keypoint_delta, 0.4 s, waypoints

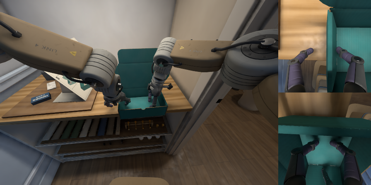R 65 394 369, -15 99 2, 11 4 -99, 29, tips 0 -24 146, 0 22 146. L -112 380 344, -5 90 43, 99 -1 15, 63, tips 0 40 146, 0 -40 146. Base. Head 1 40. Camera 413, 0 65 76, 100 0 0

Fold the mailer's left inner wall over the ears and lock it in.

R499512500498499524505500472t500500500i500526505 L518510504472492520485477525t500501500i500508500 B500499500 E499500
